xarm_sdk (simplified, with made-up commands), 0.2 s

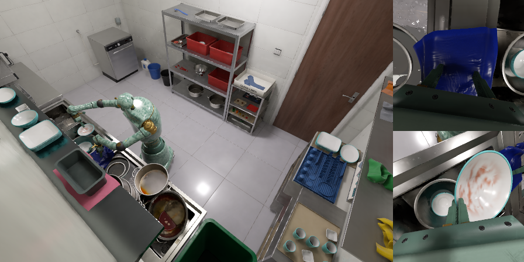R 516 -482 913, -1 41 -91, 11 91 41, 2. L 559 -100 818, 30 -1 -95, -2 -100 0, 70. Base. Camera 620 1387 2499, -46 -46 -76, -71 70 1
right.set_servo_cartesian([516.0, -482.1, 913.2, 156.0, -3.0, 174.7])
right.set_gripper_position(19)
left.set_servo_cartesian([558.7, -99.9, 817.5, 179.7, -17.4, -1.0])
left.set_gripper_position(541)
base.move(0.0, 0.0, 0.0)

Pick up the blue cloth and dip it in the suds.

right.set_servo_cartesian([516.1, -482.1, 913.7, 155.8, -3.0, 174.7])
right.set_gripper_position(0)
left.set_servo_cartesian([558.3, -99.6, 814.9, 179.8, -17.3, -1.0])
left.set_gripper_position(479)
base.move(0.2, -0.1, 0.0)
